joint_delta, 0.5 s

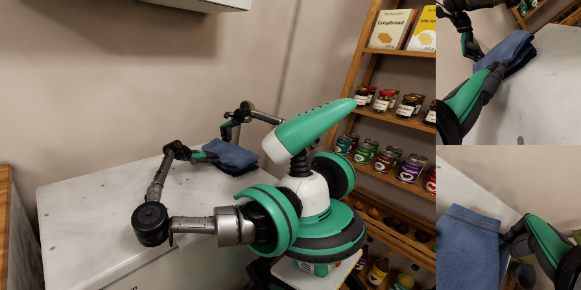R joints 126 41 -83 92 -100 84 -127, 637 -124 925, -11 8 -99, 99 1 -11, 0, tips 15 33 125, 21 48 125, 4 47 126, -12 47 122, -28 49 110. L joints 103 58 -71 103 124 -63 -46, 539 96 867, 3 -27 -96, -8 96 -27, 29, tips 56 -104 74, 27 -143 97, 4 -153 102, -18 -145 97, -39 -121 88. Torso joints 82. Base. Camera -137 620 1420, 67 -60 -44, -64 -77 8

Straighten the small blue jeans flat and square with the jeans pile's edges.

R498509502491501497482500t503523492i499488495m500493497r500500500l500500500 L503496496498493494504496t499500500i500500501m501507508r500500500l499498497 B500500500
